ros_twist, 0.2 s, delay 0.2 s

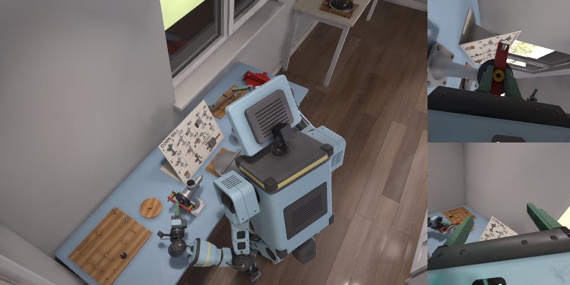R 391 21 553, 46 89 -7, 82 -39 41, 110. L 261 446 170, 88 -48 0, 0 1 100, 23. Base. Camera -404 634 1561, 52 -32 -80, -54 -84 -1

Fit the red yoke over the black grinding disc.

right_twist: {linear: {x: 0.000, y: 0.000, z: 0.000}, angular: {x: 0.00, y: 0.00, z: 0.00}}
right_gripper: {position: 0.110}
left_twist: {linear: {x: -0.001, y: -0.004, z: 0.003}, angular: {x: 0.00, y: 0.00, z: 0.00}}
left_gripper: {position: 0.042}
cmd_vel: {linear: {x: 0.000, y: 0.000}, angular: {z: 0.00}}
